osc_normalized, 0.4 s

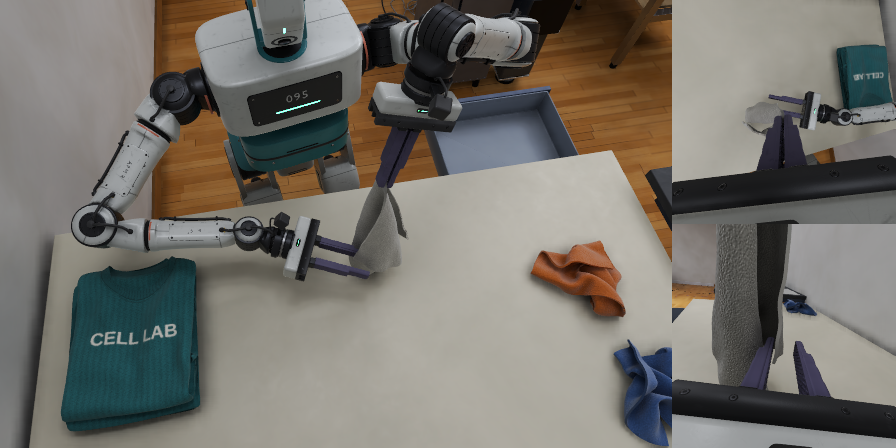R 480 31 923, 53 83 -18, 84 -54 0, 32. L 439 74 1185, 20 -35 -92, -21 -93 31, 3. Base. Camera 830 -144 1871, -44 14 -89, 34 94 -2

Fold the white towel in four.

[0.000, 0.000, 0.000, 0.000, 0.000, 0.000, 1.00, 0.000, 0.000, 0.000, 0.000, 0.000, 0.000, 1.00, 0.000, 0.000, 0.000]
